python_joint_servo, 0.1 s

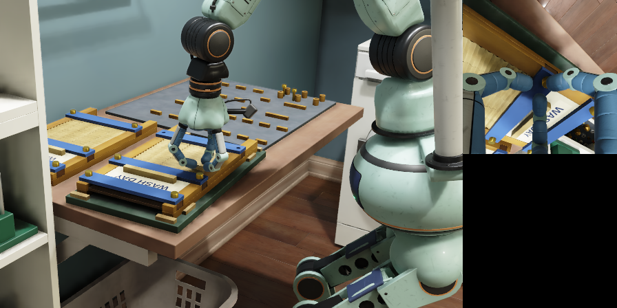R joints -36 22 111 -11 37 -35, 351 264 70, 2 0 -100, 18 98 0, 19, tips 0 -18 132, 15 9 132, -15 8 133. Torso joints 186. Base. Camera 148 1351 550, 12 -92 -38, -99 -15 4
arm.servo_j([-0.622, 0.388, 1.945, -0.197, 0.652, -0.619])
arm.gripper.move(0.019)
arm.move_thumb(0.000, -0.018, 0.132)
arm.move_index(0.015, 0.009, 0.132)
arm.move_middle(-0.015, 0.008, 0.133)
torso.move(0.186)
base.move(0.000, 0.000, 0.000)

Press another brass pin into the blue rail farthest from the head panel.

arm.servo_j([-0.548, 0.308, 2.049, -0.185, 0.619, -0.698])
arm.gripper.move(0.020)
arm.move_thumb(0.000, -0.019, 0.133)
arm.move_middle(-0.016, 0.009, 0.133)
